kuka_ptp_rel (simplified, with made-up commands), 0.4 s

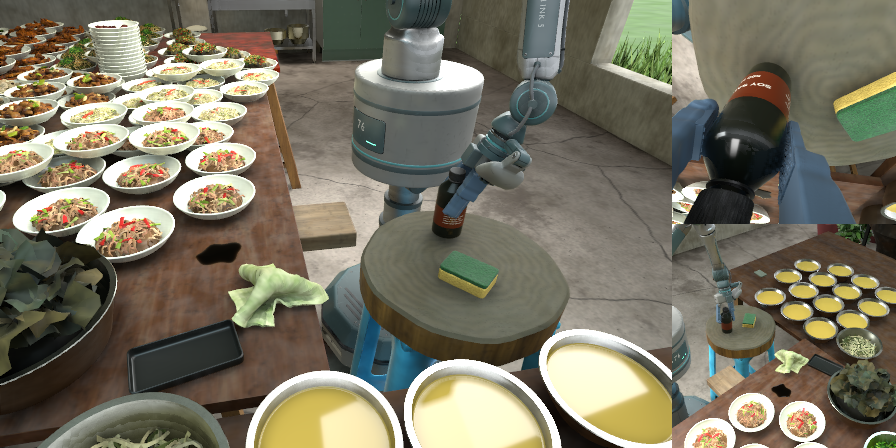R joints -78 46 120 -47 31 156, 212 383 860, 34 -23 -91, 55 83 0, 63. Torso joints 265. Camera 801 882 1325, -44 -70 -57, -85 52 1

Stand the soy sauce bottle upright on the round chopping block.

PTP_REL {A1 -0.01, A2 1.24, A3 -0.45, A4 -0.97, A5 -0.53, A6 1.13}
GRIP(54.1)
